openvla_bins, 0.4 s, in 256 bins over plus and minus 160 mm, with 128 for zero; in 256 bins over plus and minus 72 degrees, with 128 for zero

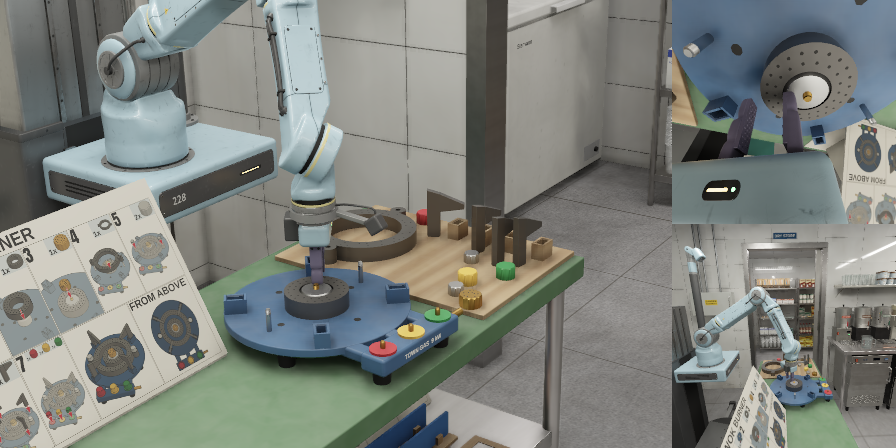R -27 73 1639, 4 93 37, -5 38 -93, 32. Base. Camera 746, -4 -93 -37

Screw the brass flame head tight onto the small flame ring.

130 123 125 128 124 126 100 128 128 128
